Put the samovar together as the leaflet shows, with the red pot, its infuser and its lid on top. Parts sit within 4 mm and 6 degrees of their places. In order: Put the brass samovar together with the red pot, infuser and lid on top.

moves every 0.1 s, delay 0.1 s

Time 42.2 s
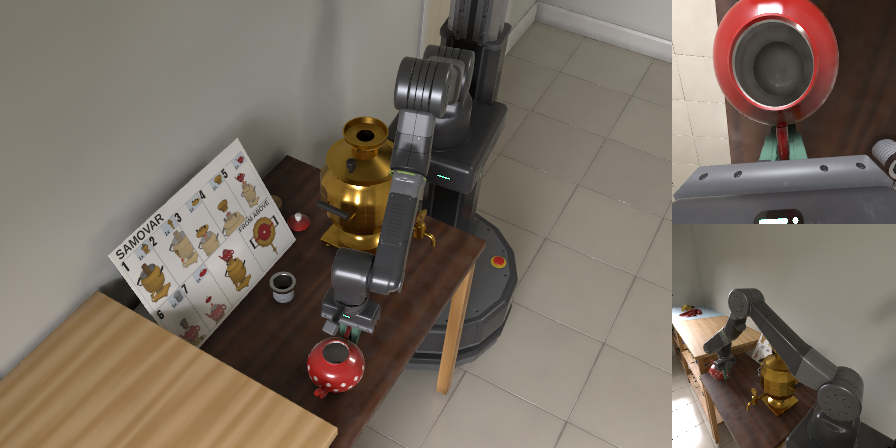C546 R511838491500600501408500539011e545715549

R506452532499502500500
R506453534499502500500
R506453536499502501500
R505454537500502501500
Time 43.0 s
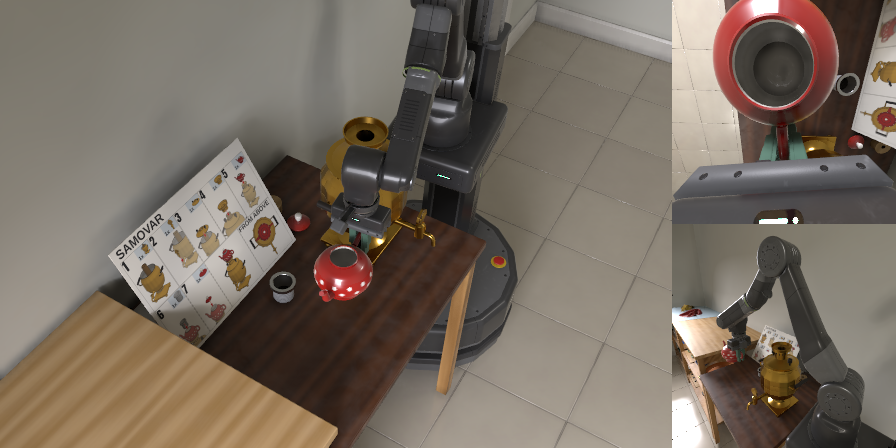C546 R516797523500600500411500545011e553683583

R504456539500502500500
R504456539500502500500
R503457539500502501500
R504458541500502501500
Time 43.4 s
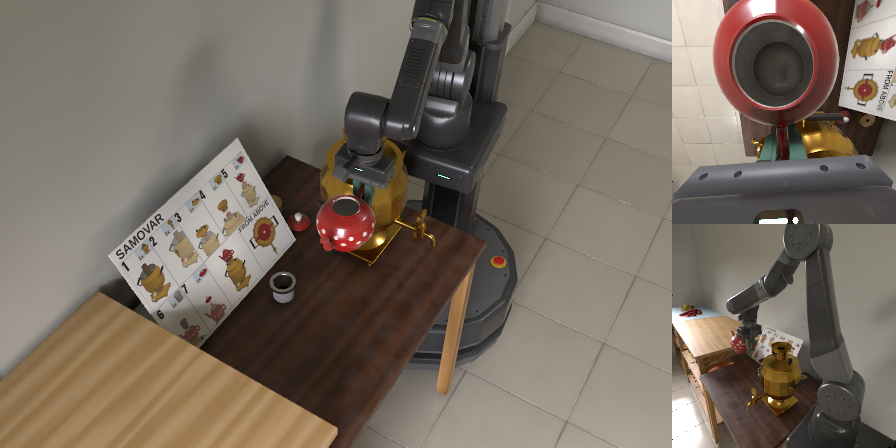C546 R517781537500600500412500548011e558673604

R504460542499503500500
R505462544499503500500
R506464546
R508469548500502501500
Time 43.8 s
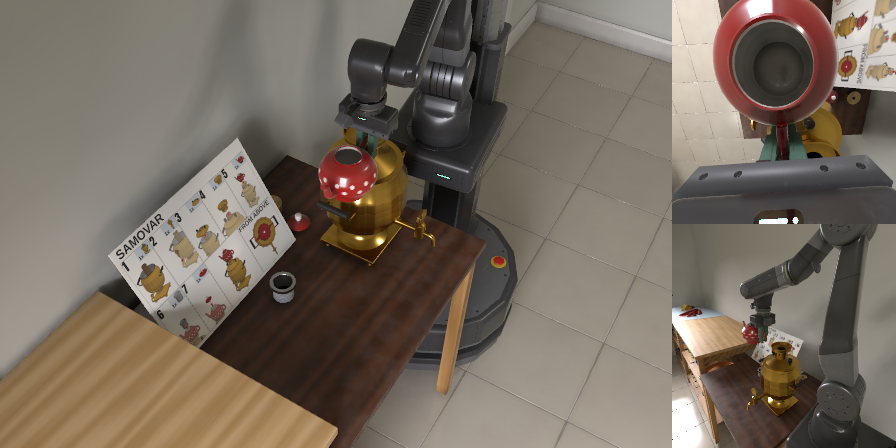C546 R520764558500600500414500551011e566669626

R509474550500503501500
R512481552
R515488552500501500500
R516497548500501500500
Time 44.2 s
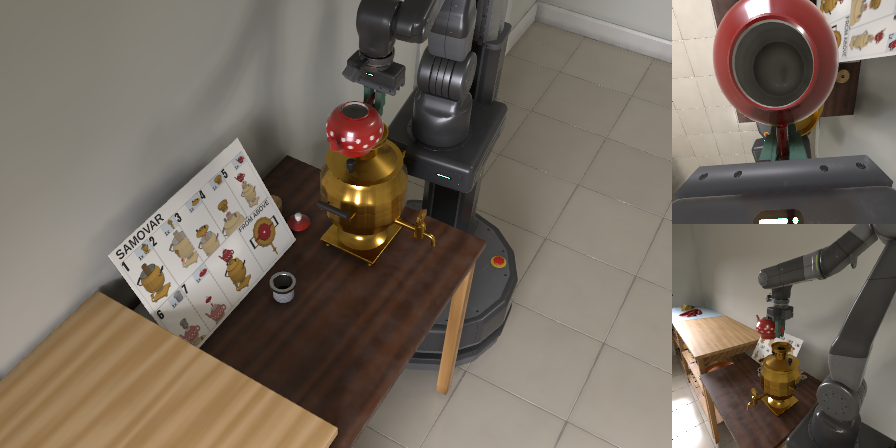C546 R525758580500600500415500553011e576669648

R515503540
R511504527
R507503516
R503501507
